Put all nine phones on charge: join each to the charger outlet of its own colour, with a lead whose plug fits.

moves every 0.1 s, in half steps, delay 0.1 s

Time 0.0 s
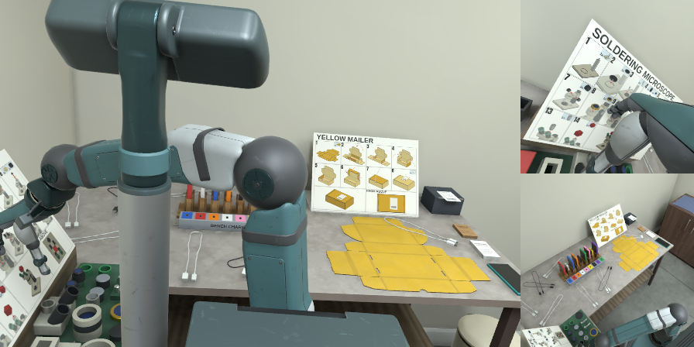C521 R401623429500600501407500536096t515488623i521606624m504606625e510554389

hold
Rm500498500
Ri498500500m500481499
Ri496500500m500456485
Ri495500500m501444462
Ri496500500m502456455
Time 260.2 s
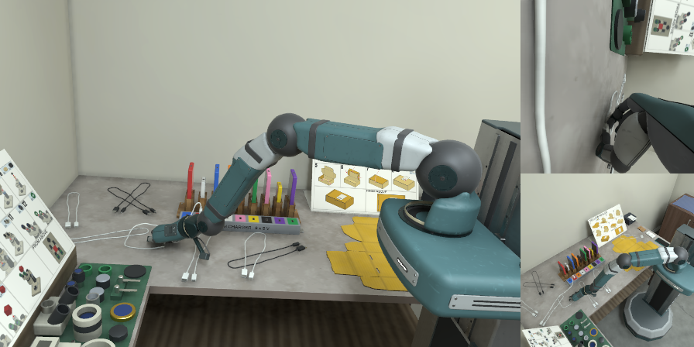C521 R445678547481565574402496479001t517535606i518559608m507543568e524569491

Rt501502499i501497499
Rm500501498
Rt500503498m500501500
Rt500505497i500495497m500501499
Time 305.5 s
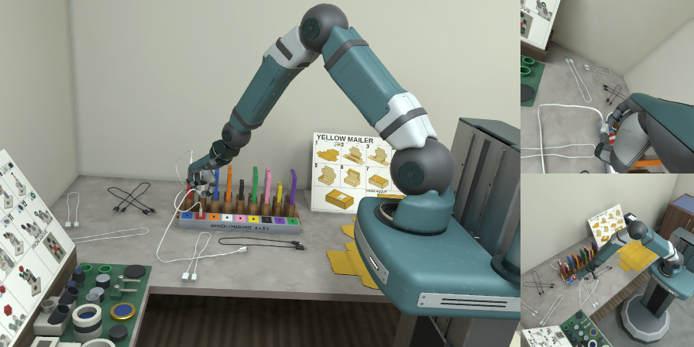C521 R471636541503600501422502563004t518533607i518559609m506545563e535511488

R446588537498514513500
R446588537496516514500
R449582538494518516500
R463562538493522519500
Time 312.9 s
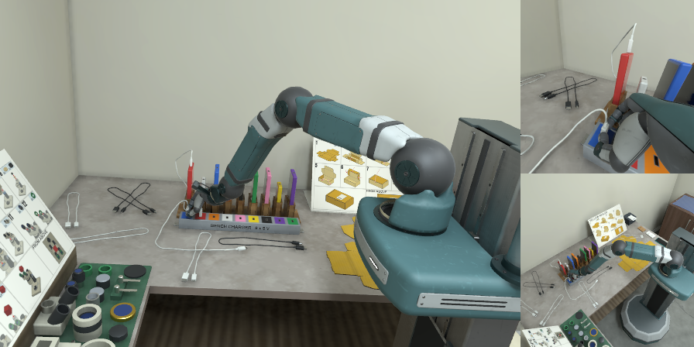C521 R458668576444583498489495599003t519533607i518559609m506544565e528557509

Rt497490500i498511500m500500508
Rt499495500i499505500m500500507
Ri500501500
R502494499t500501500
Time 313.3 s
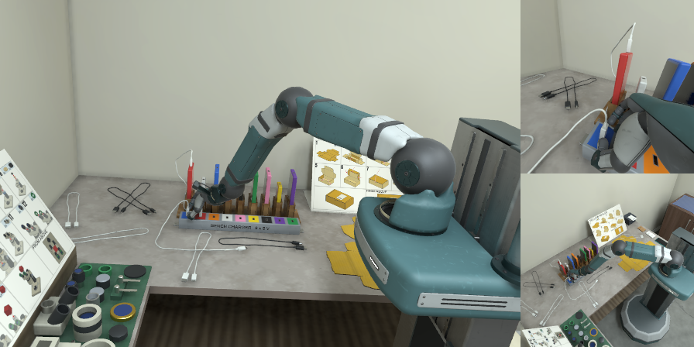C521 R459668576444583498490495599017t517524606i517569607m506543576e528557509

R516464499500502500500
R532432495m500500498
R533418478m500500497
R525418459m500500496
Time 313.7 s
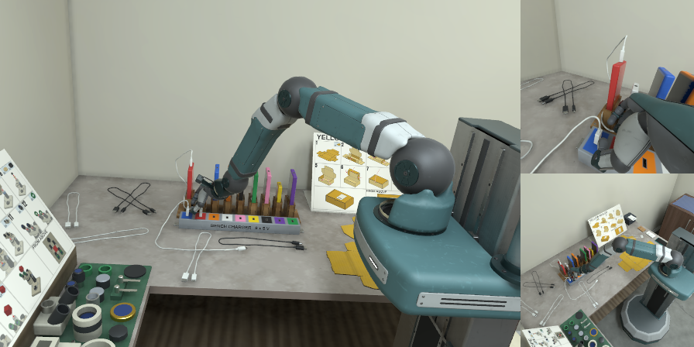C521 R462660576444583499491495599016t517525607i517569607m506544578e530548509

R518424447m500500498
R515432444499496498500
R508458462499496498500
hold
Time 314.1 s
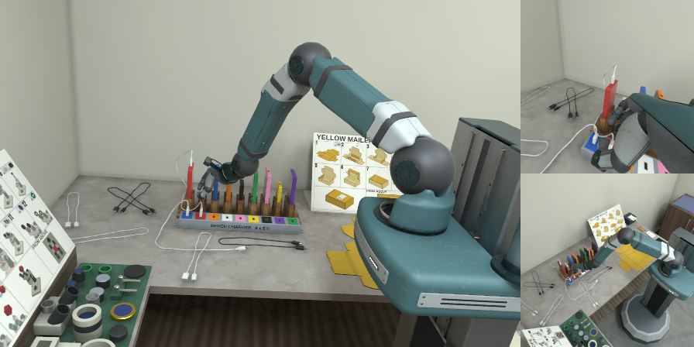C521 R467644566444583498490495599016t517525606i517569607m506544574e534529503

hold
hold
hold
hold
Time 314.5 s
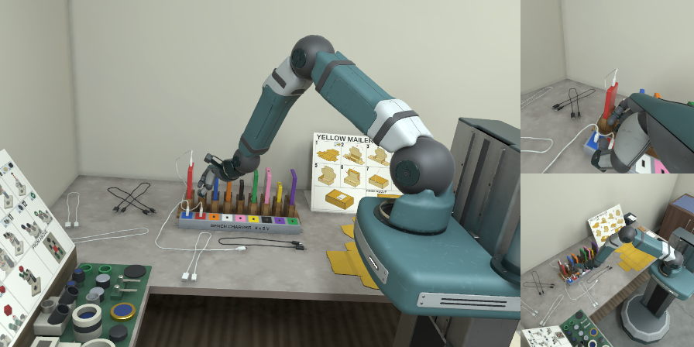C521 R467642564444583498489495599016t517525606i517569607m506544574e534527502

R543504504500502494500t499488503i498512504
R586508510502502485500t499484511i498520516
R603508509503502482500t499481516i499516516
R604512505501502483500t499489513i500508510
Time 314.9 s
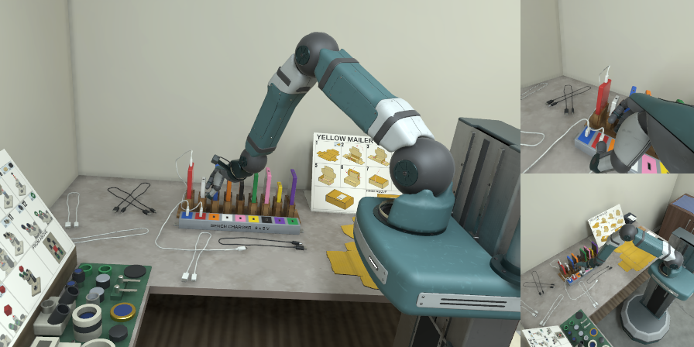C521 R476643565448586499489495599030t516517610i515579614m506544574e537525503

R601512502501502483500i500502503
R602512499501502481500
R603512495499502482500t500499500
R601514489499500482500
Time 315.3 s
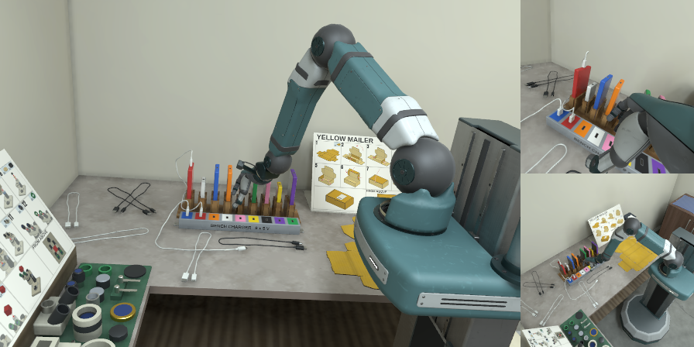C521 R499646565460592500490495599045t515506623i515589624m506544574e546520506

R600512485499500482500
R601512481497500482500t500499500
R600512477495500483500
R598514473495500483500
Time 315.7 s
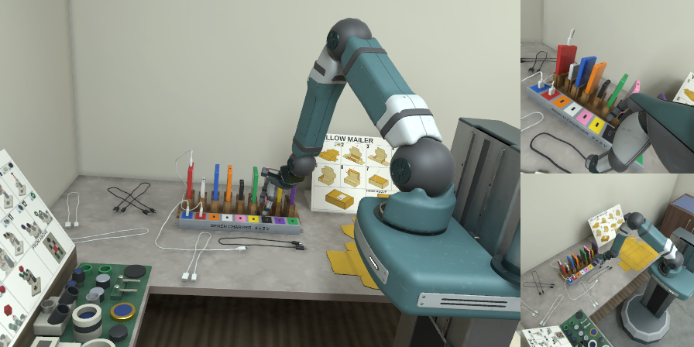C521 R521649561472596499490498599047t515504623i515589624m506544574e554516508

R597514467495500483500
R596514463495498483500
R594516458493498483500
R590518453493498483500
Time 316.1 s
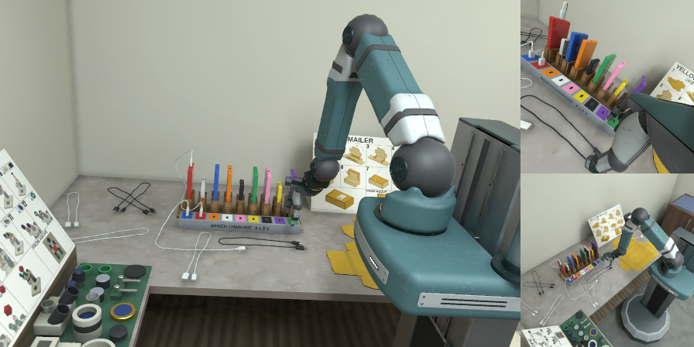C521 R543652554485599496490503599047t515504623i515589624m506544574e563514509

R582526453491494484500
R569536459491492484500
R541546475492490486500
R514550492493488490500
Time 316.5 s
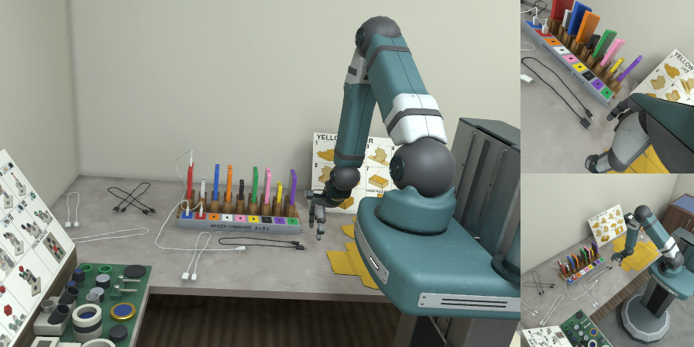C521 R560657543497599489487510599047t515504623i515589624m506544574e571515512

R504532499
R502510499499498498500
hold
hold
